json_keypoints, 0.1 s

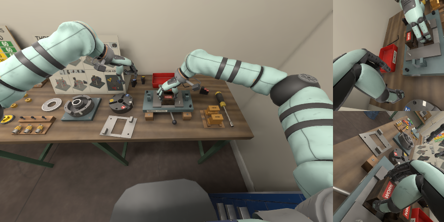R 518 -55 100, -1 0 -100, 7 100 0, 45, tips 13 11 104, 20 68 105, 5 69 105. L 569 111 183, 0 0 -100, -59 81 0, 29, tips 12 -10 104, 12 -68 106, 5 -36 62. Base. Camera 156 -8 491, 59 -7 -80, -9 -100 2
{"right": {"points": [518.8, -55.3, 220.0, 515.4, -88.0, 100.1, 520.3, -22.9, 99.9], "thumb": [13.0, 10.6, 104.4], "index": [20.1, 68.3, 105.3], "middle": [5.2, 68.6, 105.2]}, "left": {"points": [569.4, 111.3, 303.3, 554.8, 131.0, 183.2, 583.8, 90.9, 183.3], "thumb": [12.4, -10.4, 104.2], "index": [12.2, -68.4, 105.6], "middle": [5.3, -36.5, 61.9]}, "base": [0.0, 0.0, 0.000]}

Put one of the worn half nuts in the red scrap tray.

{"right": {"points": [519.1, -55.2, 223.4, 516.3, -80.3, 103.5, 520.0, -30.2, 103.4], "thumb": [14.1, 33.6, 100.4], "index": [19.1, 56.3, 104.2], "middle": [5.2, 57.6, 103.2]}, "left": {"points": [569.3, 111.4, 303.3, 554.8, 130.9, 183.2, 583.7, 91.1, 183.3], "thumb": [12.5, -10.2, 104.2], "index": [12.2, -68.6, 105.6], "middle": [5.3, -36.3, 61.4]}, "base": [-0.1, 0.1, 0.000]}
